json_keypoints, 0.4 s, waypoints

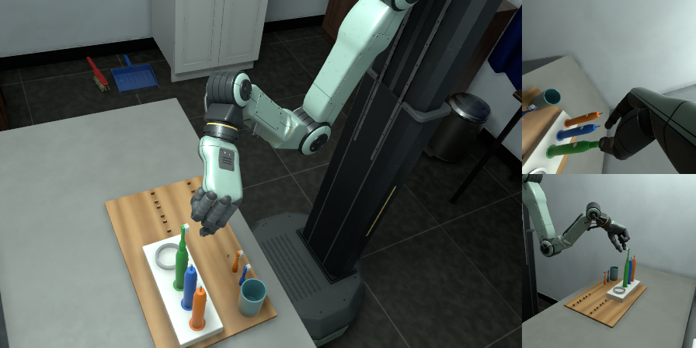R 577 195 1107, 47 8 -88, 13 98 16, 9, tips 19 37 149, 21 76 151, 8 53 87, -13 49 79. Camera 815 651 1836, -41 -53 -74, -87 47 15
{"arm": {"points": [520.5, 185.2, 1212.2, 574.9, 180.8, 1104.3, 578.5, 209.0, 1108.8], "thumb": [18.9, 36.8, 148.8], "index": [21.2, 76.0, 150.5], "middle": [8.4, 53.5, 86.7], "ring": [-13.4, 48.7, 79.1]}}

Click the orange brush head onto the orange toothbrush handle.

{"arm": {"points": [422.3, 182.7, 1093.1, 475.4, 182.8, 984.6, 478.1, 210.7, 989.7], "thumb": [18.6, 36.7, 148.6], "index": [21.1, 76.3, 150.1], "middle": [7.8, 52.5, 88.9], "ring": [-13.4, 48.2, 79.3]}}
